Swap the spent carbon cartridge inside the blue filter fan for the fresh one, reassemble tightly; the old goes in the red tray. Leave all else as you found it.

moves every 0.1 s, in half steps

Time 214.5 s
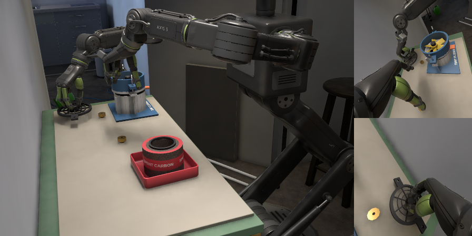C522 R401611550500600500431500427014t515530624i524560625m505559625r490542556l478542551e471564622 L454587518500600500579500439096t515510624i523400626m506397625r490460569l479461562e528545452

R506442501t501516495r500501499 L497534473500494500500t500487501i500509499m500512500
R510416503500498500500 L496550460499492502500i500508499m500512500e513520482
R520402505500496500500t502517495i498491497m500492497e504452505 L495562450499488502500i500511500m500512500
R533396508e510448518 L495570446499486502500t500498498i500512500m500512500
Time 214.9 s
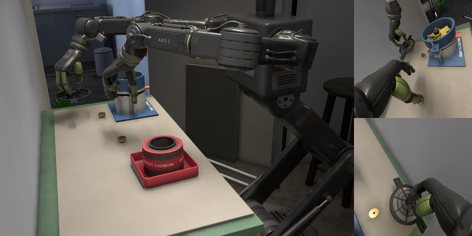C522 R403595550500600499433499426014t515530624i524560625m505559625r490543556l478542551e471557623 L452597510500600499583500444067t515496625i523414625m506414625r490460567l479461560e530549448

R544406512498496499500t502518494m500492496e513456529 L494570448500488500500t500492499i500512500m500512500
R557418517498496499500 L493566449500488500500t500490500i500505500m500510500
R568436522498496499500t502519494i498490497m500491496 L494554459499490502500t500489500i500505500m500505500
R582452526t502520493i498489496 L497540470497492501500t500498500i500501500m501500500
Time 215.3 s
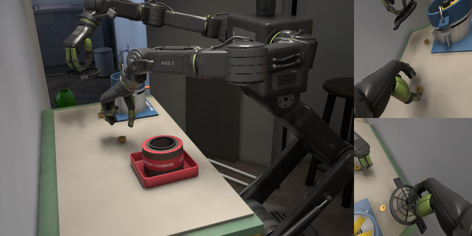C522 R415578553500600498435498424014t515531624i524561625m505559625r490543556l478542551e474548632 L451612499500600499588500452045t515486625i523425625m506426625r490460567l479461560e533556444

R597468529498498499500 L499522483t500496499i500505499m500503499r500500499l500500499
R604482532498496499500e529492568 L500508493500498500500t500497500i500502500m500502500l500501500
R604492532e531496565 Lt500495500
R601502530499496497500e532502561 Lt500499500
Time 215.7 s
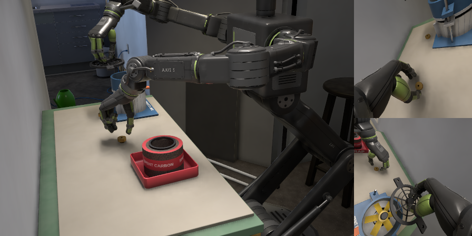C522 R436574560500600497436497423014t515531624i524561625m506559625r490543556l478542551e481547647 L450615497500600499589499454039t515482624i523428625m506428625r490460566l478461559e534558444

R584512524499496497500 Lt500491499i500505499m500504499r500499499l501499499
R556522515 Lt500498500i501500500m500499500r500499500l501500500
R529522506 Li500499500m500499500r500500501
R511512502 Ll500500501
